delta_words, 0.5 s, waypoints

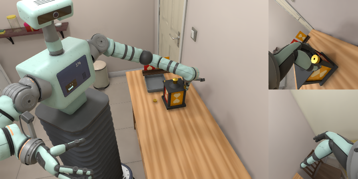R -149 427 269, 90 27 35, 36 0 -93, 81, tips 13 -10 103, 18 89 104, 3 90 105. L 295 830 1017, 0 100 0, 3 0 -100, 34, tips 13 -16 104, 21 -62 105, 6 -63 105. Base. Camera 1008, -4 63 77, 100 6 0

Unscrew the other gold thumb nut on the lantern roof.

R left 1 up 1 away 1 L away 1 cw 57 close 1t500501500i500500500m500501500 B500500500
